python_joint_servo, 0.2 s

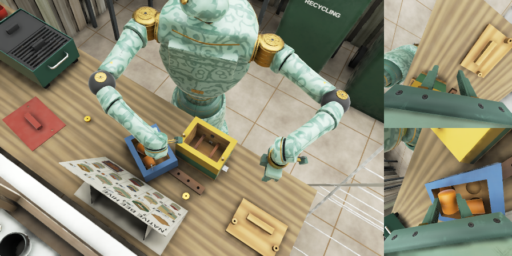R joints 100 18 -97 80 152 -128 -19, 479 -108 107, -41 -18 -89, 70 57 -43, 39. L joints 106 59 -88 99 -127 117 88, 524 330 183, -1 1 -100, 100 -5 -1, 46. Torso joints 226. Base. Camera 940 78 1175, -47 -5 -88, -22 97 7
right.servo_j([1.753, 0.314, -1.694, 1.398, 2.646, -2.241, -0.323])
right.gripper.move(0.039)
left.servo_j([1.858, 1.027, -1.527, 1.734, -2.215, 2.048, 1.543])
left.gripper.move(0.046)
torso.move(0.226)
base.move(0.000, 0.000, 0.000)

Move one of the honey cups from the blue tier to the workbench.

right.servo_j([1.790, 0.338, -1.704, 1.436, 2.690, -2.251, -0.303])
right.gripper.move(0.036)
